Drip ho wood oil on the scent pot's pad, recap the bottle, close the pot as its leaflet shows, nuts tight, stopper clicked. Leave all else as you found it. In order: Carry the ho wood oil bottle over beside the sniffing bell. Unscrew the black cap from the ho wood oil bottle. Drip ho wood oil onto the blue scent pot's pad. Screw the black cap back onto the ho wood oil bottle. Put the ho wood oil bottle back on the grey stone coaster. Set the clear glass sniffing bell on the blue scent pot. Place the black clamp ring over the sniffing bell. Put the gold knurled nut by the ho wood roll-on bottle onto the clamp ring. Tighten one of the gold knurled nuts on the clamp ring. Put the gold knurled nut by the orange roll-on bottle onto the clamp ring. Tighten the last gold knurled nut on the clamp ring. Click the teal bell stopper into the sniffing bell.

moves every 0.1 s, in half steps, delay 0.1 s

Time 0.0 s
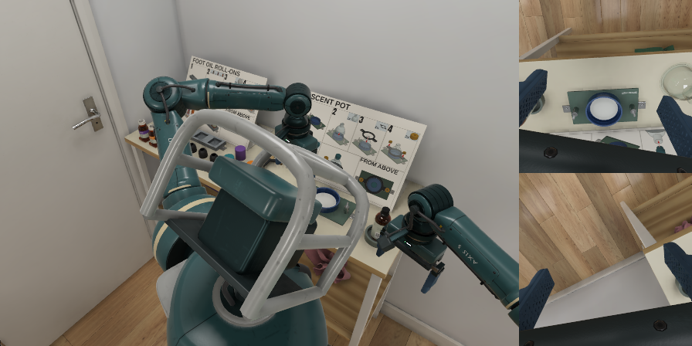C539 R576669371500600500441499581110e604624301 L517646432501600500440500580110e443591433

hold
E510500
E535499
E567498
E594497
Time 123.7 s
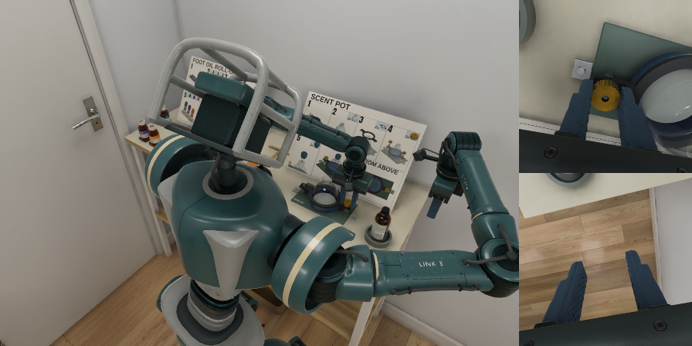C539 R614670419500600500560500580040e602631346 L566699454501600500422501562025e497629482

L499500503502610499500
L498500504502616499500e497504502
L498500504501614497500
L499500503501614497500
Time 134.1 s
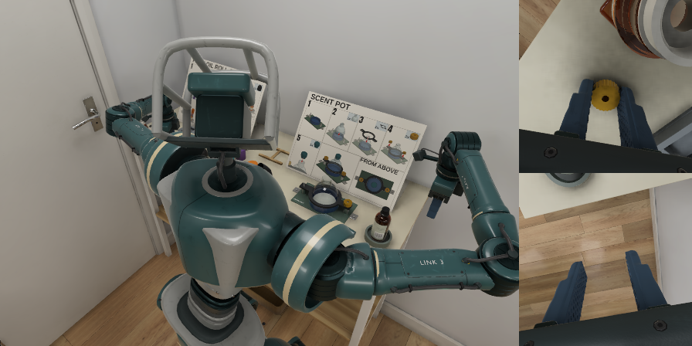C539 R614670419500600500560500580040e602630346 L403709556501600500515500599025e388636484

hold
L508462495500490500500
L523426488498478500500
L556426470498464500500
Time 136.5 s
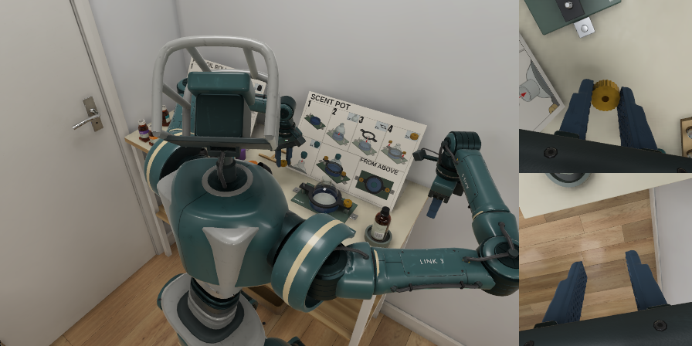C539 R614670419500600500560500580040e602629346 L519685488499600500406499465025e441624505

L591500451500454500500
L554500470500474498500
L517500491500490498500
hold
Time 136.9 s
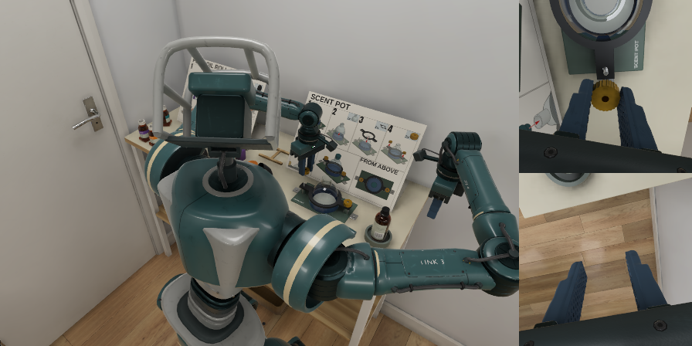C539 R614670419500600500560500580040e602629346 L534685479500600500419500441025e462623502

hold
hold
hold
L500516500500478500500
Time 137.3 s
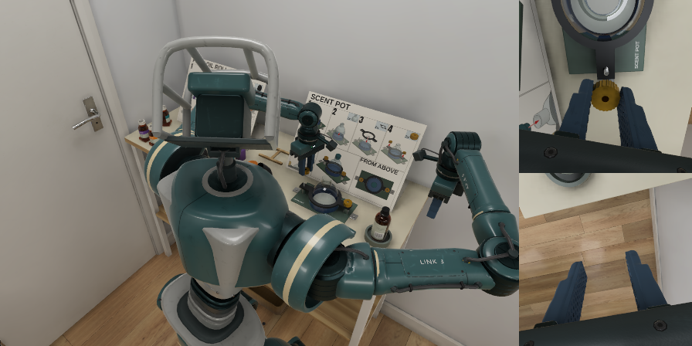C539 R614670419500600500560500580040e602629346 L534685479500600500420500441025e462623502

L500534500500458500500
L500540498500462500500
L500534498500476500500
L500528498
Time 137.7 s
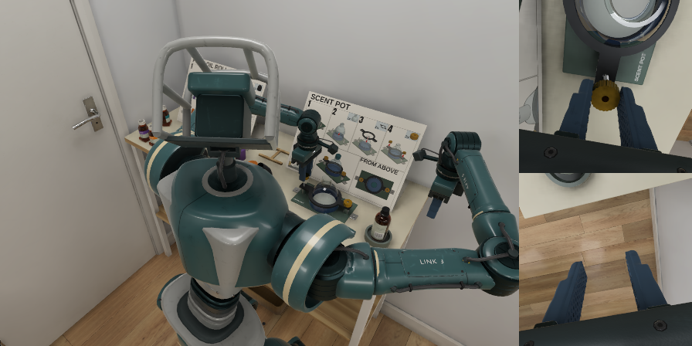C539 R614670419500600500560500580040e602629346 L534692479500600500436500423025e462626502

L498526500
L500522500
L500518500e502502500
L500512500
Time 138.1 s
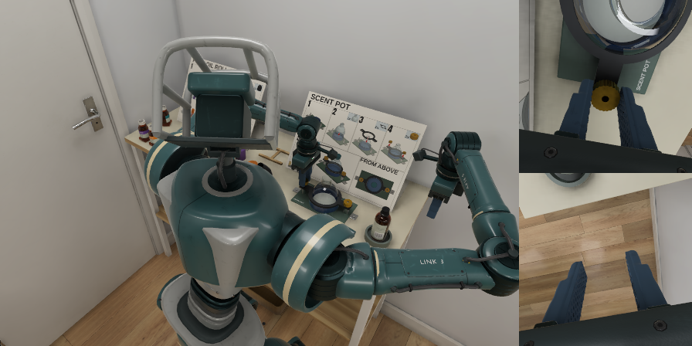C539 R614670419500600500560500580040e602629346 L534697479500600499438500422025e462629503

L500506502
hold
hold
L500504502502548500500
